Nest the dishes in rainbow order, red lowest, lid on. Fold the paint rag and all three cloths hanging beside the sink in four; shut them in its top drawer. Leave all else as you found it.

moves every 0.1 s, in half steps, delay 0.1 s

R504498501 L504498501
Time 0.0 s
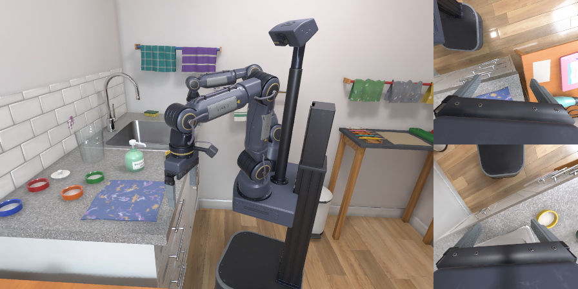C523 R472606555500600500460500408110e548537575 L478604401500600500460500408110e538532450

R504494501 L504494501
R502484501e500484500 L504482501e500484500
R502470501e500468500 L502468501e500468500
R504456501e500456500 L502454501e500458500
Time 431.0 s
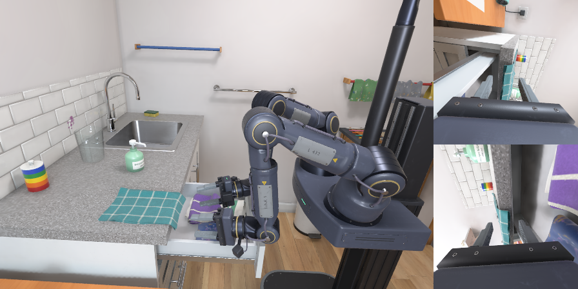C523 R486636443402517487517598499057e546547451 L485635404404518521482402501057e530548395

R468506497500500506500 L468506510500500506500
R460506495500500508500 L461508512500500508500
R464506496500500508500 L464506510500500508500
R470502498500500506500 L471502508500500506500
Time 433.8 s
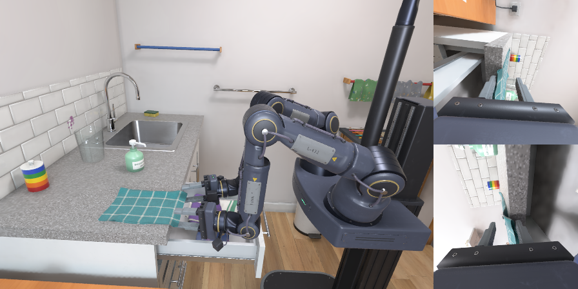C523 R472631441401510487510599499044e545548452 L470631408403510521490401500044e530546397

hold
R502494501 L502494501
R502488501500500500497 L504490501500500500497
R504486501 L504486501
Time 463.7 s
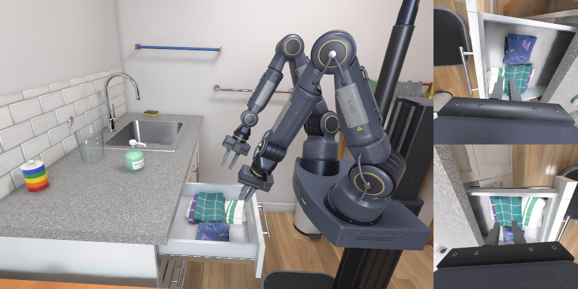C523 R514625485462591484593537496026e572503506 L529630431470593519405469504010e569502404

L556514443500500494497
L550518454500500494500
L547524466498500493497
L545528473500500494500
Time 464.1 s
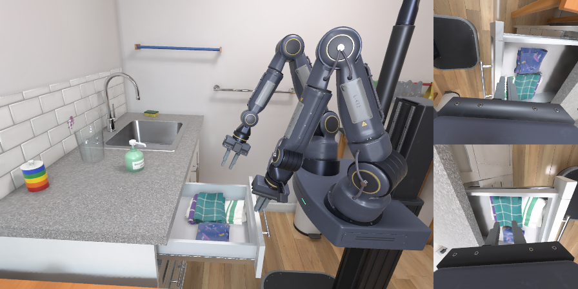C523 R514625485462591484593537496026e572503506 L540633420474595519404473504000e574501411

L544532477500500494500
L534532483499500496500
L522534488
L512536493
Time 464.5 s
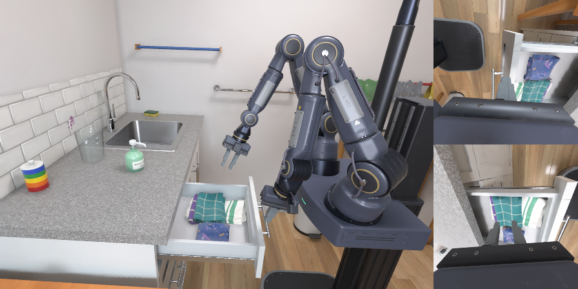C523 R514625485462591484593538496026e572503506 L548640416478596518403477504000e571507422

L505538497
L502538499
L501538498
L500538500
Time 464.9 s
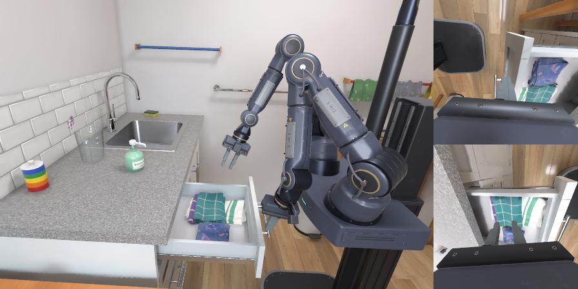C523 R514625485462591484593538496026e572503506 L548648416478596518403477504000e563518433

L500540500
L500538500
L502530499e481544522
L502522499e489532518
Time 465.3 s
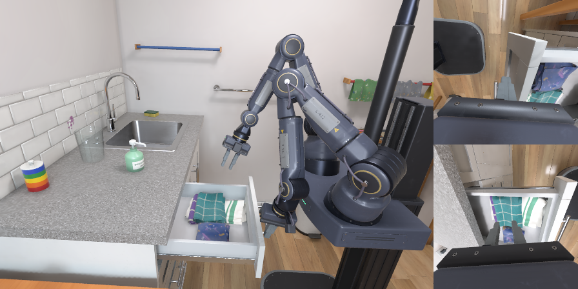C523 R514625485462591484593538496026e572503506 L548655416478596518403477504000e557529439

L501512498e493516509
Le498504501
hold
L502498501
hold
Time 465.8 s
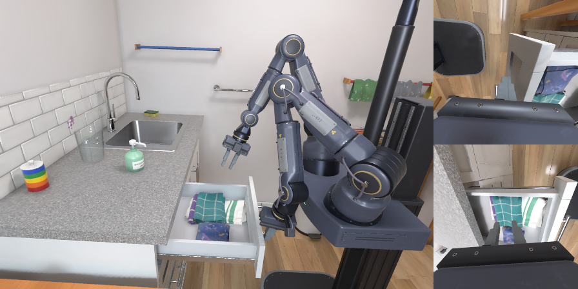C523 R514625485462591484593537496026e572503506 L548659416478596518403477504000e555534442

L496500499
L492500500
L488500499
L487502501499500502500
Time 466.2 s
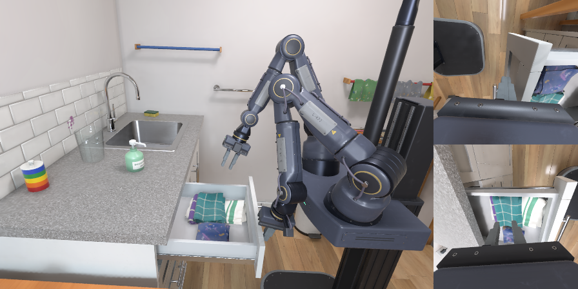C523 R514625485462591484593538496026e572503506 L546659416478596518403477504000e555533441

L479502500500500506500
L473500501500500508500
L462500502501500511500
L460500501501500513500
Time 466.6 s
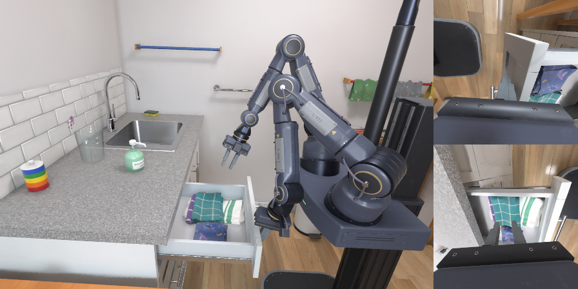C523 R514625485462591484593538496026e572503506 L542659416475595518404474504000e555534441

L451500503501500517500e501522519
L441500502502500521500
L433500502501500525500
L430500503501500525500
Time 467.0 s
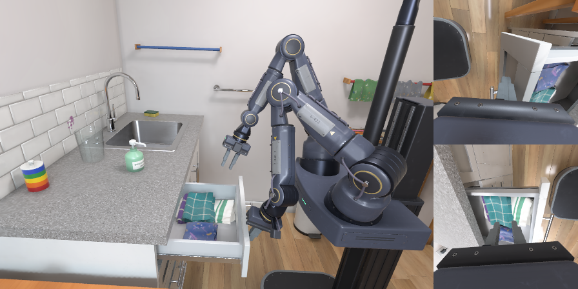C523 R514625485462591484593538496026e572503506 L532659416463591519408462504000e554538444

L430500503501500525500
L432500504501500525500
L435500502501500525500e496542520
L435500502501500525500e495544517
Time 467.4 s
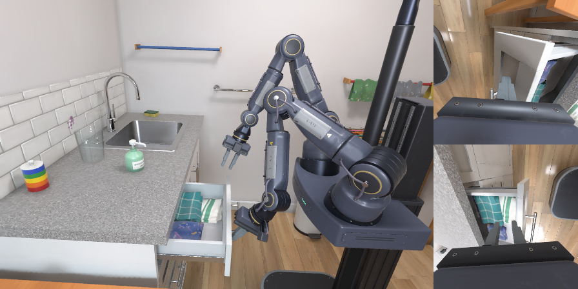C523 R514625485462591484593538496026e572503506 L517660417447583519416446504000e553545447

L435498502502500523500e496542513
L433498502501500525500e491538508
L435498502501500525500e490538506
L437498501502500523500e492540506
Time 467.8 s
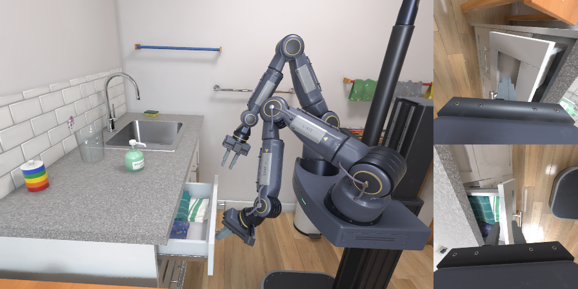C523 R514625485462591484593538496026e572503506 L503660418433572520427432503000e552553451

L441498502502500523500
L443496503502500523500
L446496501502500521500
L448496502501500519500
